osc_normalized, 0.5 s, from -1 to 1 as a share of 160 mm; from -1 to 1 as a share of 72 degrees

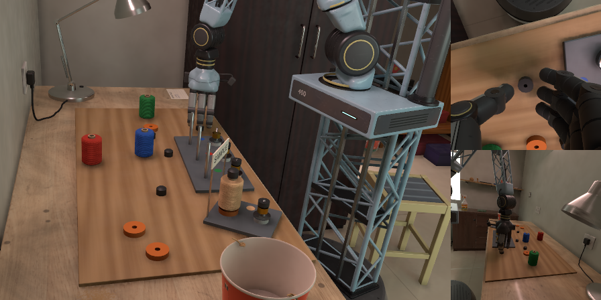R 400 -281 56, 0 0 -100, 53 85 0, 34, tips 0 -30 176, 30 28 178, 0 27 178, -30 28 178. Camera 1171 1010 623, -52 -75 -41, -85 52 11

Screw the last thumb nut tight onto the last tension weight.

[-0.011, -0.006, -0.113, 0.000, 0.000, 0.000, 0.55, 0.000, 0.000, 0.000, 0.000, 0.000, 0.000, 0.000, 0.000, 0.000, 0.000, 0.000, 0.000]
